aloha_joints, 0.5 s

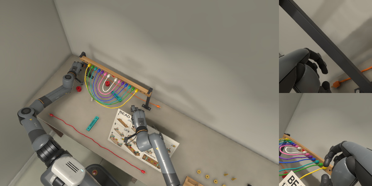R joints 83 73 -65 115 -103 22 -139, 523 52 327, 27 57 -78, 64 50 59, 7, tips 17 30 107, 25 63 109, 6 44 75, -13 40 67. L joints 2 78 -23 80 -4 -24 91, 605 656 75, 41 32 -85, -76 -39 -52, 7, tips 17 -30 108, 25 -63 109, 6 -44 75, -13 -40 67. Torso joints 570. Base. Camera 165 -213 1465, 38 25 -89, 66 -75 7
[0.043, 1.370, -0.407, 1.392, -0.078, -0.427, 1.588, 0.07, 0.017, -0.030, 0.108, 0.025, -0.063, 0.109, 0.006, -0.044, 0.075, -0.013, -0.040, 0.067, 1.452, 1.269, -1.128, 2.014, -1.797, 0.392, -2.424, 0.07, 0.017, 0.030, 0.107, 0.025, 0.063, 0.109, 0.006, 0.044, 0.075, -0.013, 0.040, 0.067, 0.570, 0.000, 0.000, 0.000]

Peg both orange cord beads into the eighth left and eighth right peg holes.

[0.588, 1.344, -0.916, 1.137, 0.607, -0.537, 0.970, 0.08, 0.018, -0.029, 0.108, 0.025, -0.063, 0.109, 0.006, -0.044, 0.075, -0.013, -0.040, 0.067, 1.446, 1.269, -1.126, 2.016, -1.774, 0.392, -2.412, 0.07, 0.017, 0.030, 0.107, 0.025, 0.063, 0.109, 0.006, 0.044, 0.075, -0.013, 0.040, 0.067, 0.570, 0.000, 0.000, 0.000]
